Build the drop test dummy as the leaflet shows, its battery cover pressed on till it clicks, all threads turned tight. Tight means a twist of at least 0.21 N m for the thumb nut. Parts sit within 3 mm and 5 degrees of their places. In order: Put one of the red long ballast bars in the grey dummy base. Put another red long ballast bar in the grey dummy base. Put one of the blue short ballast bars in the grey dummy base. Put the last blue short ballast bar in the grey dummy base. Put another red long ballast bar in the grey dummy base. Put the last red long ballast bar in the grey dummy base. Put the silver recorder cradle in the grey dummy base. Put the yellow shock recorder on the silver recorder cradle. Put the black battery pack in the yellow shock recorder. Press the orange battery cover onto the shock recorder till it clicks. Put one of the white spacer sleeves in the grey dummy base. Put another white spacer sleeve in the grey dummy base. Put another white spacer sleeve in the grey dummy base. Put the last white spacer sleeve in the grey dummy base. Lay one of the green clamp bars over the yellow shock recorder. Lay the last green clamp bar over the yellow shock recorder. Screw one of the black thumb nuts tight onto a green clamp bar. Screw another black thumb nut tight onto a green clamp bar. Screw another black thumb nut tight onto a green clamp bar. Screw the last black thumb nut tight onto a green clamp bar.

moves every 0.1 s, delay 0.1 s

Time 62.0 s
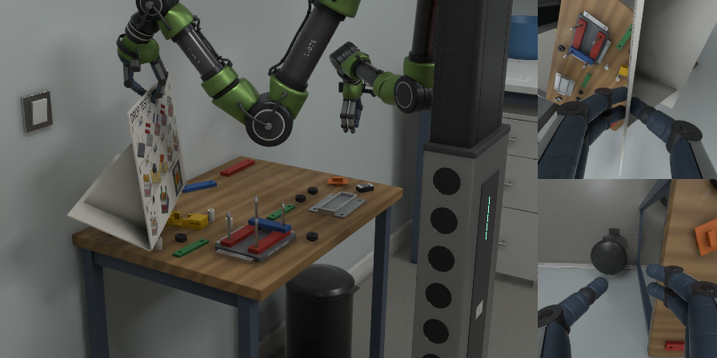C520 R564680869501600500460501408042t500470645i512528647m488529647e601631778 L436614705515595528401513509000t500507644i512494646m488494646e504622683

R428516491500478502500
R428516490500479501500
R428515490500480501500
R428515491500481501500
R428516491500481501500
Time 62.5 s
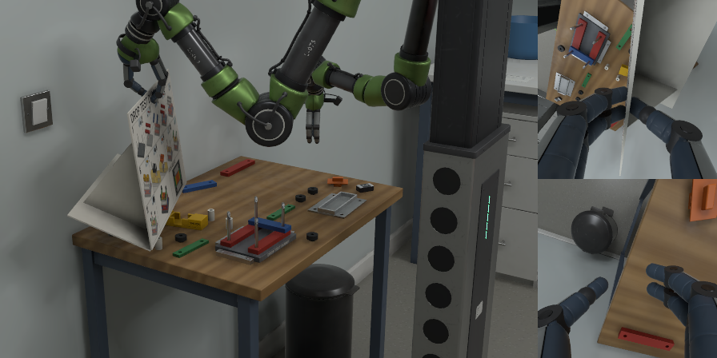C520 R534687865501600501489501401042t500470645i512528647m488529647e593630784 L436614705515595528401513509000t500507644i512494646m488494646e504622683

R428516491500482501500
R428515490500483501500
R428515490499483501500
R430514491499484501500
R441512492500486501500
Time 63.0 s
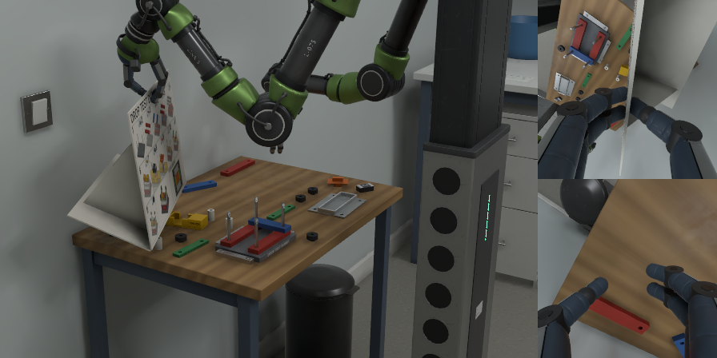C520 R504694861501600500515500401042t500470645i512528647m488529647e578626792 L436614705515595529401513509000t500507644i512494646m488494646e504622683

R454509494500489501500
R473505496
L502498499
hold
R501499500
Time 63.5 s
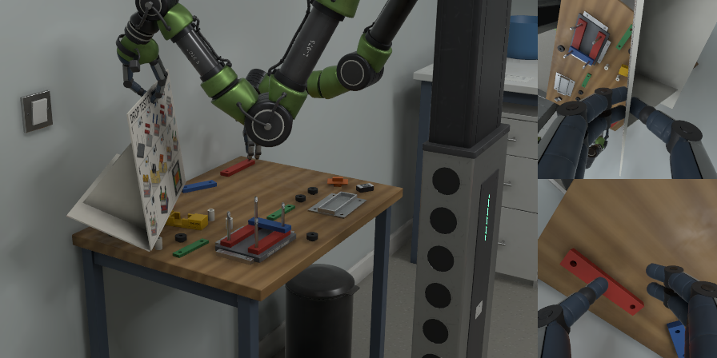C520 R489697859501600500527500404042t500470645i512528647m488529647e565620798 L436614705515595529401513509000t500507644i512494646m488494646e504622683

R501499500
hold
L501498501
L501498503 B500500502
L501498506500501500500 B500500505
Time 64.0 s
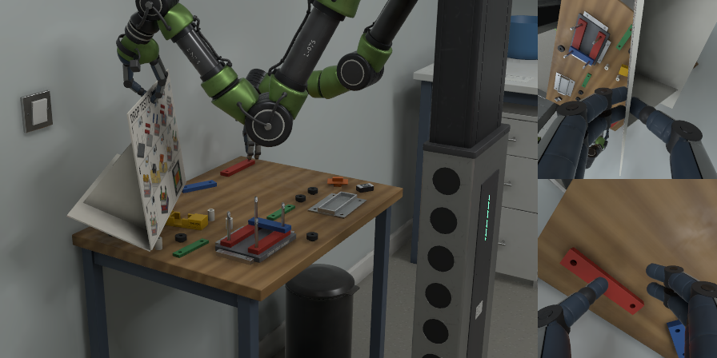C520 R489697859500600500527500404042t500470645i512528647m488529647e565620798 L436614705515595529401513509000t500507644i512494646m488494646e504622683

L501498509500502500500 B500500508
L501499513500503500500 B500500511
L500499516500503500500 B500500513
L500499520500503501500 B500500515
L499498522500504501500 B500500517
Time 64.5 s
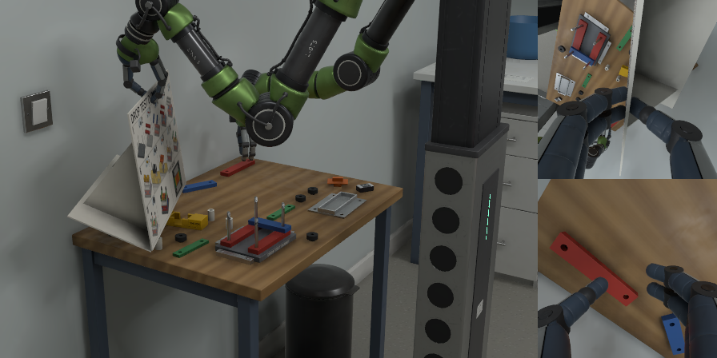C520 R484697855500600500530500405042t500470645i512528647m488529647e562620797 L436614704516595528401514509000t500507644i512494646m488494646e504622682

L500498525500505501500 B500500520
L500498527500505500500 B499500521
L499498529501505500500 B499500522
L499498530501506500500 B500500523
L499498531500506500500 B500499524
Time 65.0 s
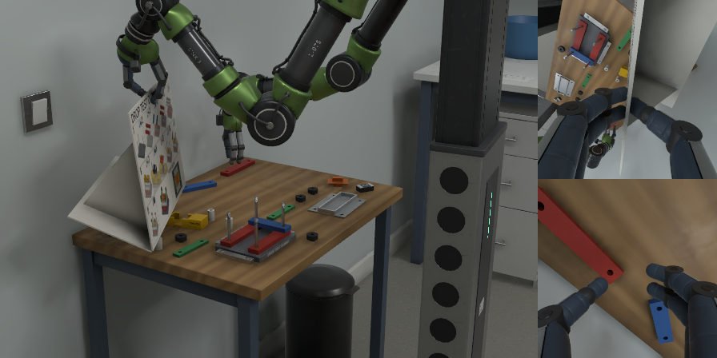C520 R474697847500600500537500407042t500470645i512528647m488529647e557620794 L437614703515595529401513508000t500507644i512494646m488494646e506621680

L499499532500506501500 B500499524
L499499533500506501500 B500500524
L500498532501506501500t500474484i500524486 B500500524
L499498531501506500500 B499500524
L499498529500505500500 B499500523
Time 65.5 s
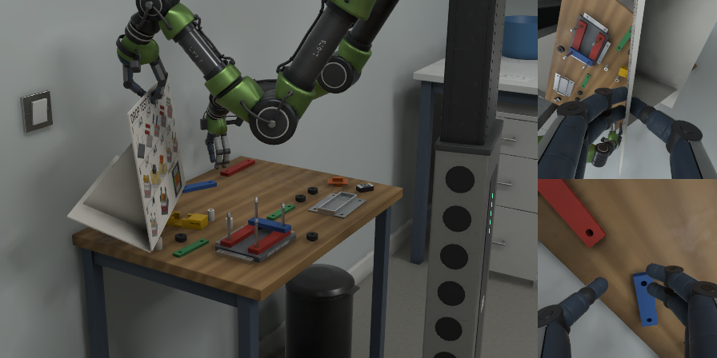C520 R463697836500600500545500411042t500470645i512528647m488529647e550620791 L436614703515595529401513508000t500507644i512494646m488494646e507620678

L499498528500505500500 B500500521
L499498526500505501500 B500500519
L499498525500504501500 B500500518
L500498522500504501500 B500500516
L500498518500503500500 B500500513
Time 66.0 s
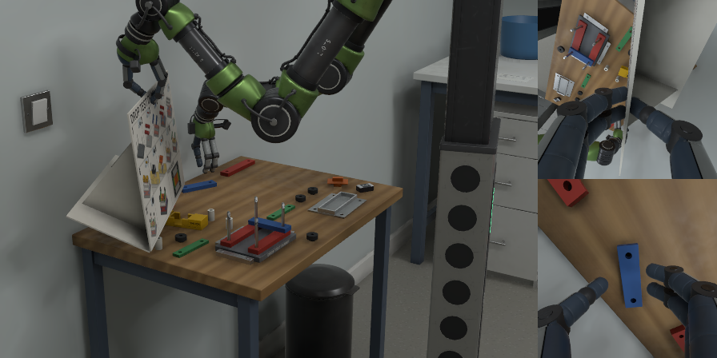C520 R455697827500600500551500414042t500470645i512528647m488529647e545620788 L436614703515595528401513508000t500507644i512494646m488494646e508618676

L501499515501503500500 B500500511
L501498511 B500500508
L501498508500502500500 B500500506
hold
hold
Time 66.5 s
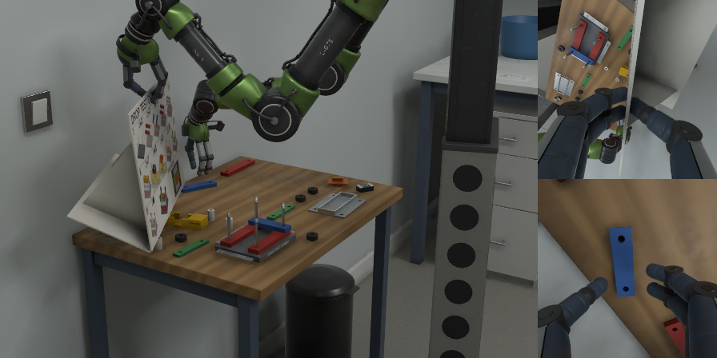C520 R451697822500600500554500416042t500470645i512528647m488529647e542620786 L437614703515595529401513508000t500507644i512494646m488494646e509617676

hold
hold
R501507502500501500500
R500515503
R500522504500502501500
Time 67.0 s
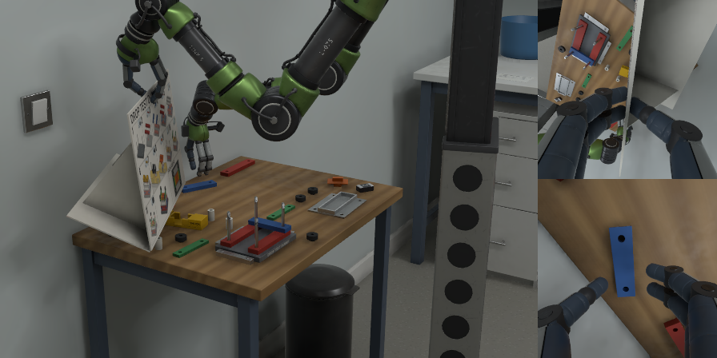C520 R451698822500600500554500416042t500470645i512528647m488529647e542620786 L436614704516595528401514509000t500507644i512494646m488494646e509617676

R500524503500502501500
R500522502
R501520501t500501500i500499500m500499500
R502516500t500504499i500496499m500497499
R502511500t500501500i500499500m500499500
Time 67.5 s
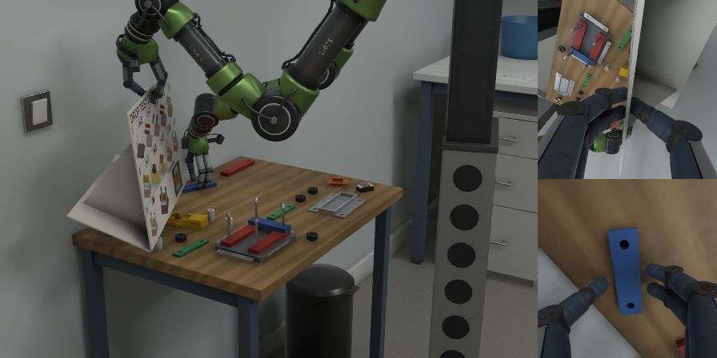C520 R451708824500600500552500415041t500470645i512528647m488528647e537617788 L436614704516595528401514509000t500507644i512494646m488494646e509617676

Rt500504499i500496499m500497499
R501502500t500500501i500501500m500500501
hold
R501500500t500503500i500497500m500497500
Rt500505500i500490500m500490500
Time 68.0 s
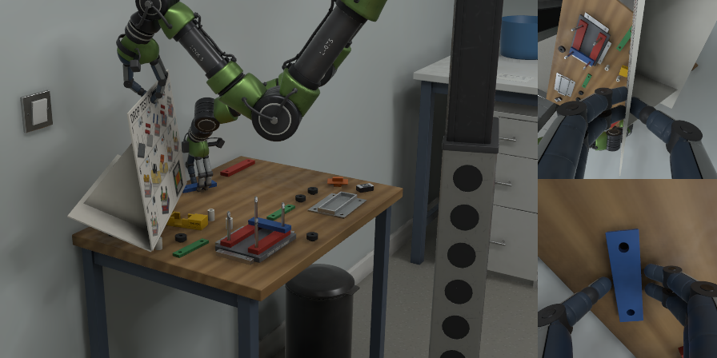C520 R451710824500600500552500415036t500474645i512527646m488526647e535615788 L437614704515595528401514509000t500507644i512494646m488494646e509617676

R501501500m500495500
Rt500505500i500496500m500495500
Rt500505499i500496499m500496499
Rt500516494i500487496m500487496
Rt500527487i500478491m500478491
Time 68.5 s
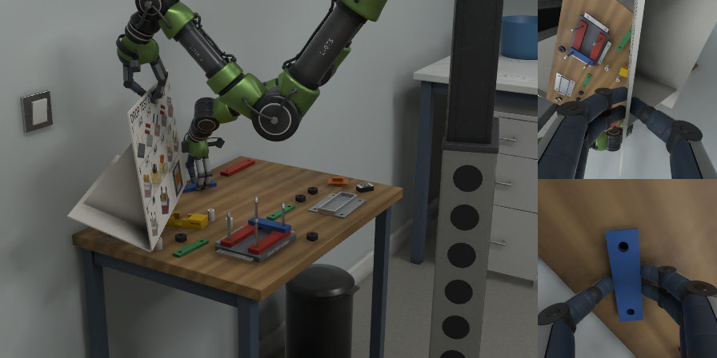C520 R450710824500600500552500415027t500478645i512521647m488522647e535615789 L437614704516595528401514509000t500507644i512494646m488494646e509617676

R502501500t500529485i500475490m500476490
Rm500476490
Ri500475490
Rt500527487
hold
hold
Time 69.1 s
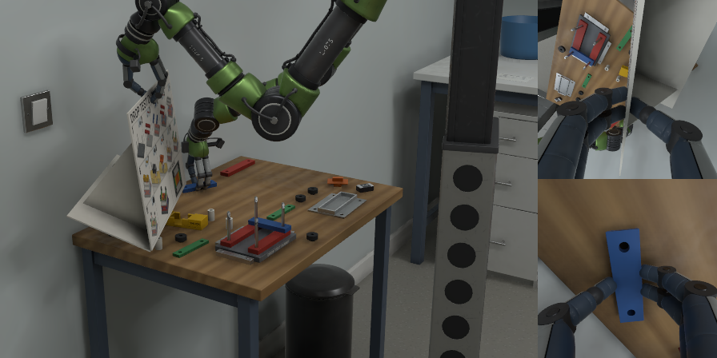C520 R450710824500600500552500415024t500480644i512521646m488521646e535615789 L437614704516595528401514509000t500507644i512494646m488494646e509617676

R502490500
R504477501500503500500
R512459502500511500500
R523447501500520500500
R531449496500528500500
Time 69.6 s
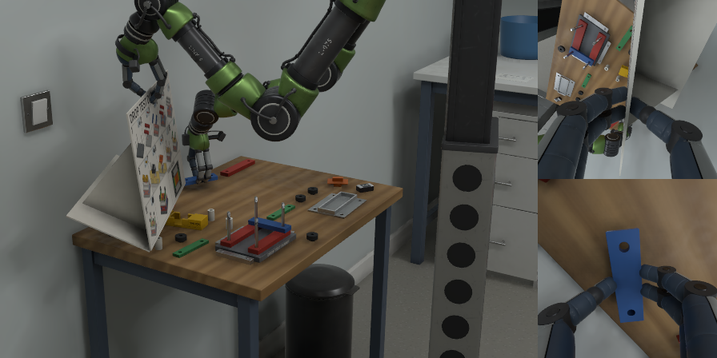C520 R452703824500600500546500411024t500480644i512521646m488521646e539618787 L436614704516595528401514509000t500507644i512494646m488494646e509617676

R532459491500533500500
R530474485499536500500
R527485481499538500500
R525492476500538499500
R525496473500538499500
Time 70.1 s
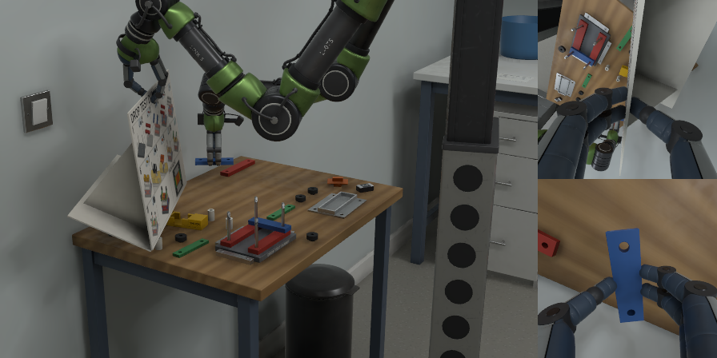C520 R464690819499600499500499400024t500480644i512521646m488521646e549624783 L437614704516595528401514509000t500507644i512494646m488494646e509617676

R524498469500537499500
R524499467499537500500
R522500464499537501500
R519501463499537503500
R507502462498535508500
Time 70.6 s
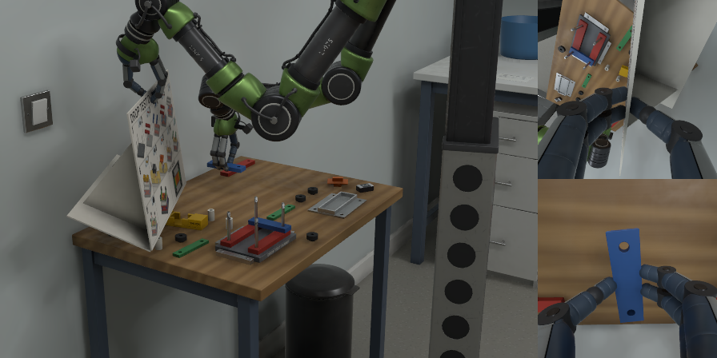C520 R473690806497600499450498414024t500480644i512521646m488521646e551625780 L436614704516595528401514509000t500507644i512494646m488494646e509617676

R495502461497533514500
R488501461496531518500
R487500460494531519500
R489497460492531518500
R491495459490532517500
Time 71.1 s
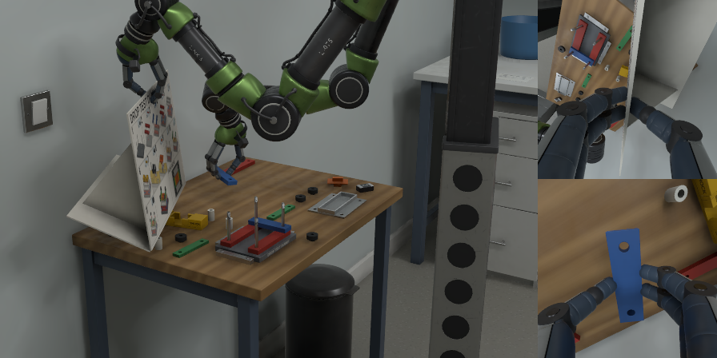C520 R470691790476597500418480446024t500480644i512521646m488521646e555626776 L436614704516595528401514509000t500507644i512494646m488494646e509617676

R495493459488532514500
R498491459486532512500
R503489459485532509500
R508487459484533506500
R513485459483533503500
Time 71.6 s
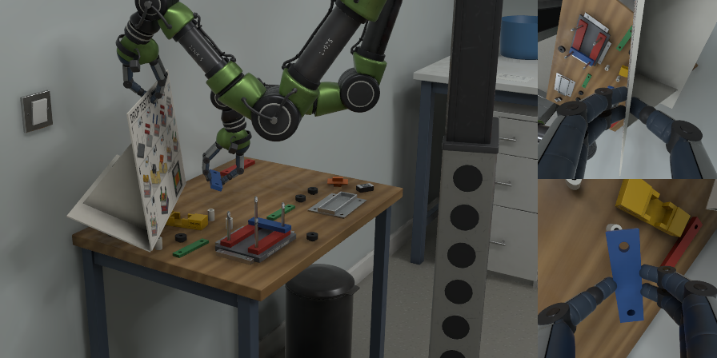C520 R468688773459591500409459492024t500480644i512521646m488521646e561628774 L436614704516595528401514509000t500507644i512494646m488494646e509617676

R517484459483533500500
R521483458483533497500
R526481457483532494500
R532479457483532491500
R539477457484531488500
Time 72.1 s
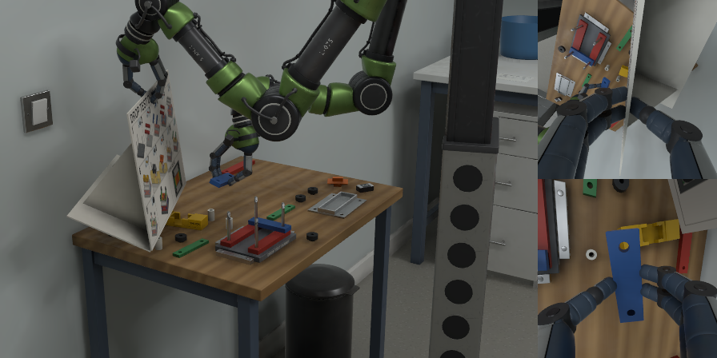C520 R476681756460592499417465544024t500480644i512521646m488521646e568630773 L436614704516595528401514509000t500507644i512494646m488494646e509617676

R545474458486530485500
R551471459489529482500
R556470463492529480500
R558469467496529479500
R555472473500529480500
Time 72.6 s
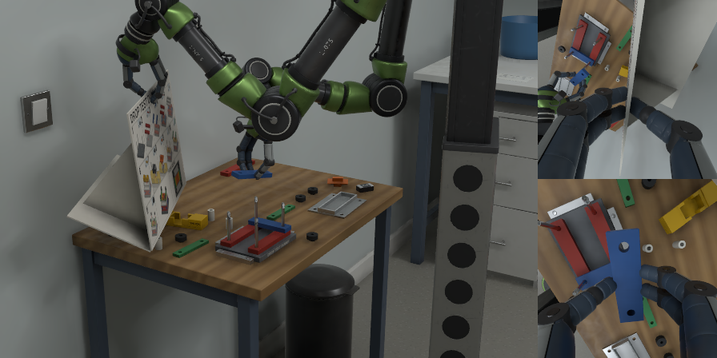C520 R495671739481598497440491579024t500480644i512521646m488521646e577631773 L436614704516595528401514509000t500507644i512494646m488494646e509617676

R546475477503531483500
R529481477503533488500t500526488i500474489m500475489
R512487476501535494500
R497496476500536498500
R487503477500537500500
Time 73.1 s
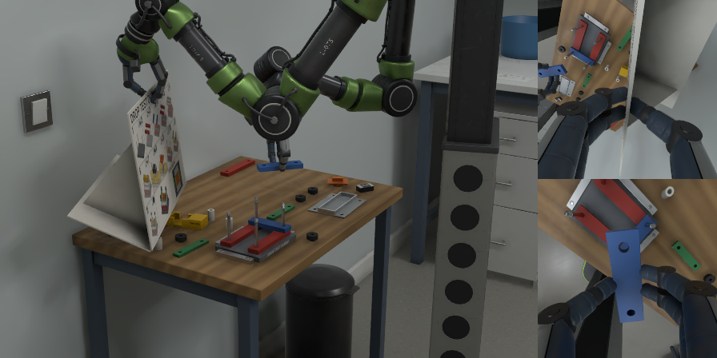C520 R509663729500600503481497598024t500480644i512521646m488521646e583631774 L436614704516595528401514509000t500507644i512494646m488494646e509617676

R478513479500537500500
R471521480499537500500
R463533482499536501500
R458541484500534501500
R461540488500527501500
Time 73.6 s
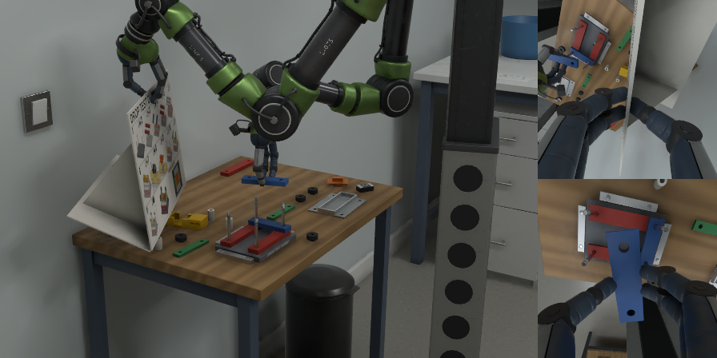C520 R498671720503600502533497594024t500480644i512521646m488521646e580631772 L436614704516595528401514509000t500507644i512494646m488494646e508617676

R468533492500520501500
R481520496500512502500
R491509499
Lt500474485m500524487
hold
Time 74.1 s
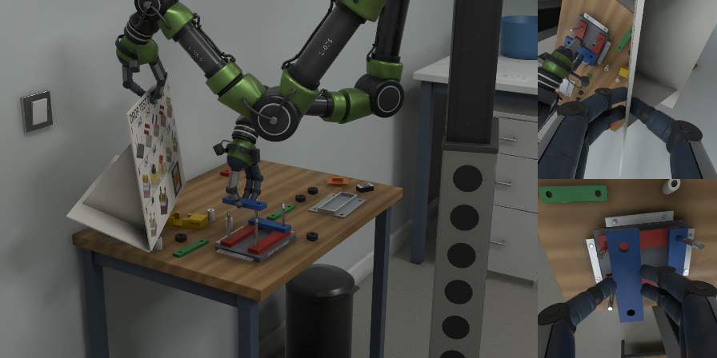C520 R488682717503600502554497584024t500480644i512521646m488521646e574630769 L436614703516595528401514509000t500507644i512494646m488494646e509617676

hold
hold
hold
hold
R501499502
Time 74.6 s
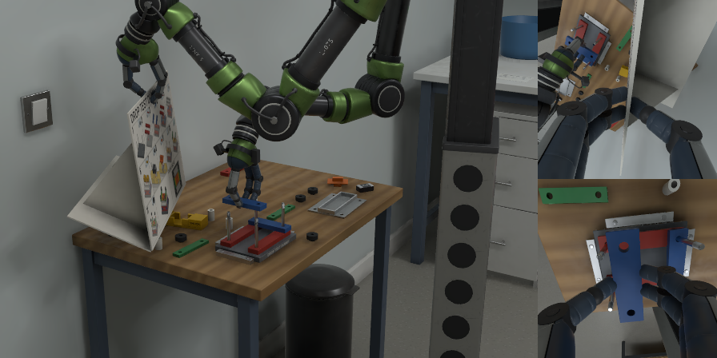C520 R488682717502600502554497584024t500480644i512521646m488521646e574631769 L436614704516595528401514509000t500508645i512494646m488494646e509617676

R502499502
hold
hold
hold
R500500490
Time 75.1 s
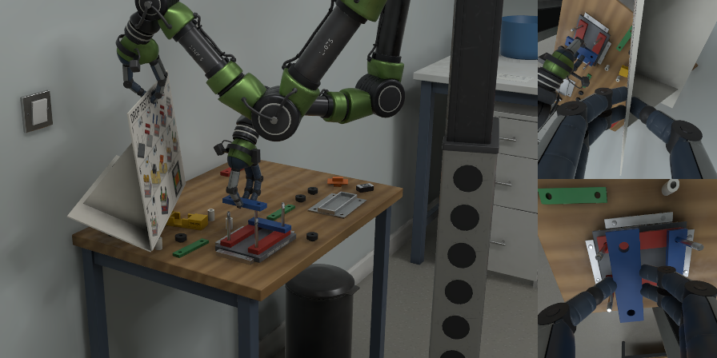C520 R488682717502600502554497584024t500480644i512521646m488521646e574631769 L436614704516595528401514509000t500508645i512494646m488494646e509617676

R499502481500500499500
R498503475
R498503477
R500503484
R500502492
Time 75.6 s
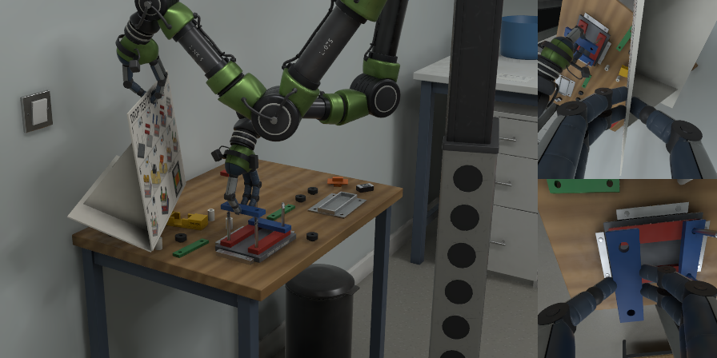C520 R487684710503600502554497584024t500480644i512521646m488521646e571630766 L436614703516595528401514509000t500508645i512494646m488494646e509617676

R502503498
R502503500
R502504501
R501506501
R501513501
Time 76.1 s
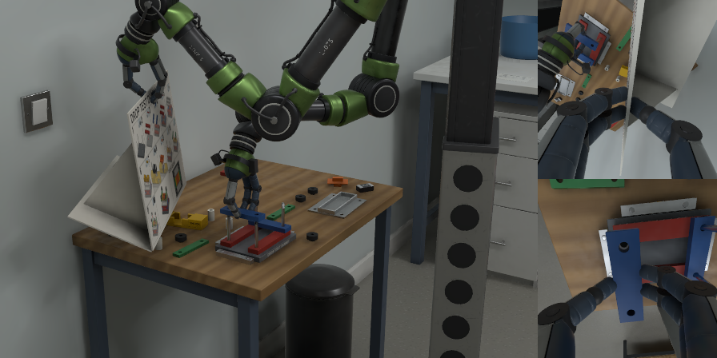C520 R487686708503600502554497584024t500480644i512521646m488521646e570630766 L436614704516595528401514509000t500508645i512494646m488494646e509617676

R501521500
R502528500
R502530500
R502531501
R502529501
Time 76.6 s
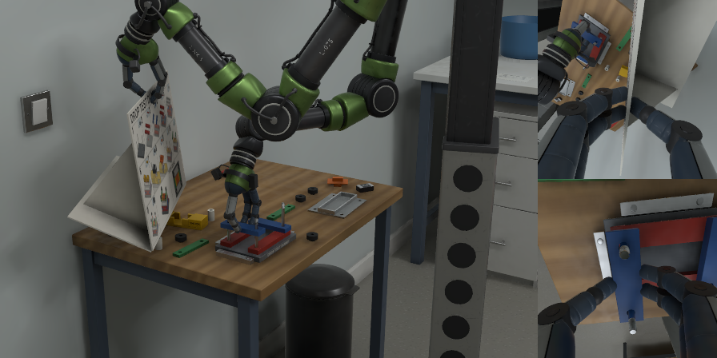C520 R487696708503600502554497584024t500480644i512521646m488521646e569630765 L436614703516595528401514509000t500508645i512494646m488494646e509617676

R501522501
R501514500t500520492i500480492m500480492
Rt500507498i500493498m500493498
Rt500499500i500501500m500501500
Rt500498500i500502500m500502500
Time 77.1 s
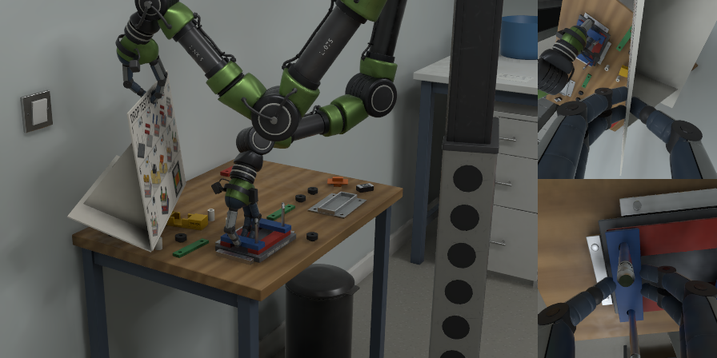C520 R487703708503600502554497584025t500479644i512521646m488521646e568629765 L436614704516595528401514509000t500508645i512494646m488494646e509617676

Rt500497500i500503500m500503500
Rt500497500i500503500m500503500
hold
Ri500502500m500502500
Rt500498500i500502500m500502500
Rt500498501
R501498501t500498501
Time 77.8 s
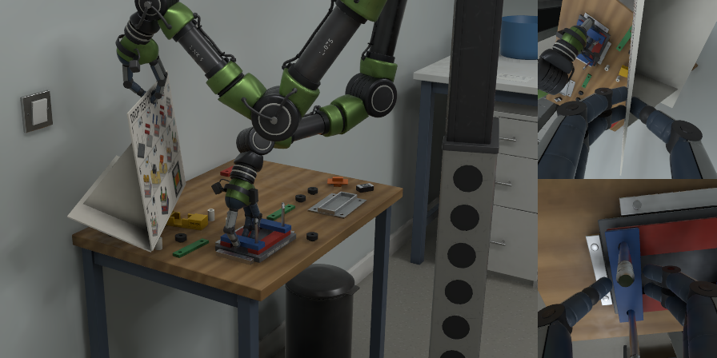C520 R487704708503600502554497584034t500474644i512526646m488526646e568629765 L436614704516595528401514509000t500508645i512494646m488494646e509617676

R501492501 L501498500500499498500
R501485500t500499500 L500497499499498496500
R501476500
R501469500 L501497499
R502465501
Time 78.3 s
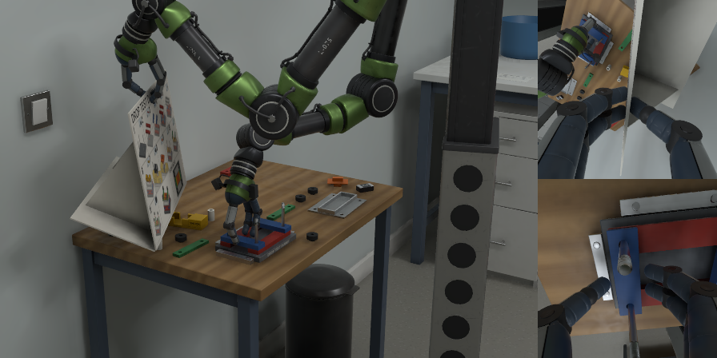C520 R487700708503600502554497584038t500472645i512527646m488527646e569629765 L436614703518594528402517507000t500508645i512494646m488494646e507616676

R502464502
R505463505
R508462511
R511466524500501500500
R512473536500504500500
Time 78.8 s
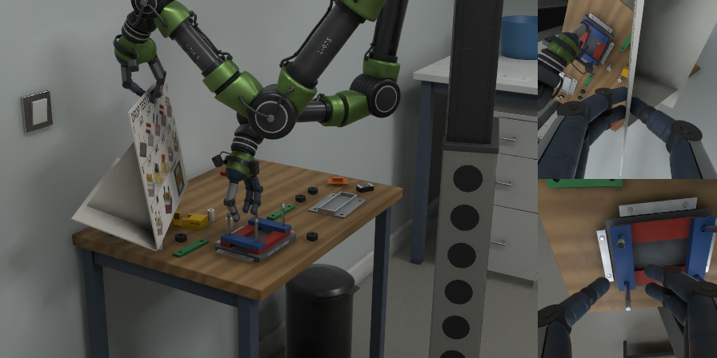C520 R488685710503600502554497584038t500472645i512527646m488527646e571630767 L436614703519594528402517507000t500508645i512494646m488494646e507616676

R512482546500506500500
R512488549500508500500
R511492551500510500500
R510495552501511500500
R509497552501512500500
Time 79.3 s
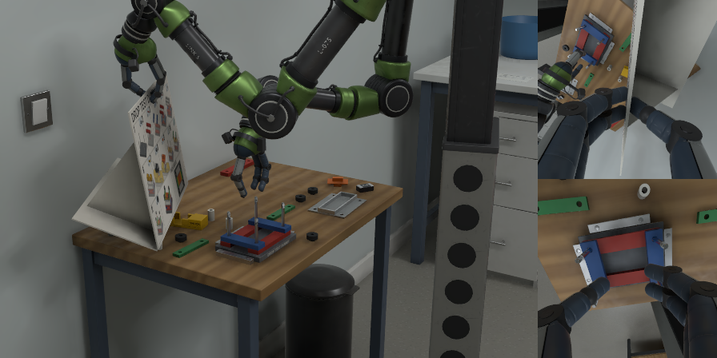C520 R492677727502600501561498579038t500472645i512527646m488527646e581631773 L436614703519594528402517507000t500508645i512494646m488494646e507616676

R508498552501513501500
R509500552501514501500
R509500552501514501500
R509501552501515500500
R510501552501516500500
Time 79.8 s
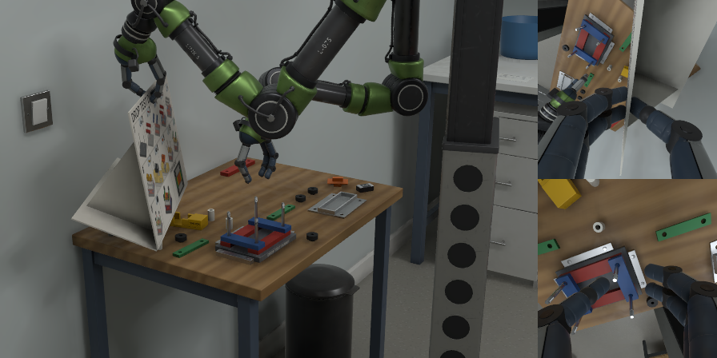C520 R495676748502600501574498567038t500472645i512527646m488527646e592631776 L436614703519594528402517507000t500508645i512494646m488494646e507616676

R510502552501516500500
R511502552501517500500
R513502551502517500500
R514502551502518500500
R516503550502518500500
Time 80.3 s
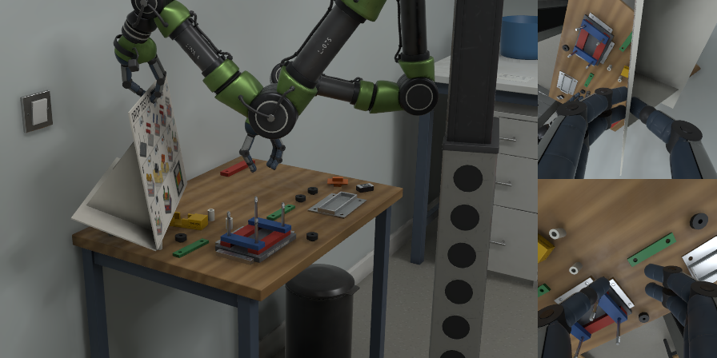C520 R499677770502600500588498547038t500472645i512527646m488527646e599630774 L436614703519594528402517507000t500508645i512494646m488494646e507616676

R517503550501518500500
R519503549501518500500
R521503549501518500500
R523503548501518500500
R524503547501518500500
